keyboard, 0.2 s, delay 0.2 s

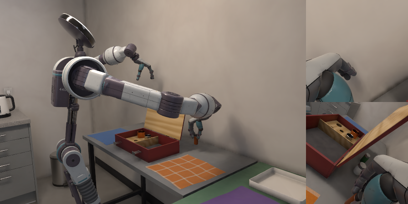R 271 540 1651, 1 100 2, -66 -1 75, 16, tips 22 39 153, 30 75 154, 6 76 155. L -68 186 2107, 0 100 0, -81 0 -58, 119, tips 22 14 152, 30 -130 154, 6 -130 154. Base. Camera 1493, 0 18 98, 100 3 0

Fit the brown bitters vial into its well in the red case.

R> a30 r15 s26 q3 x15 thumb 0 4 -2 index 1 -3 -1 middle -1 -2 -1
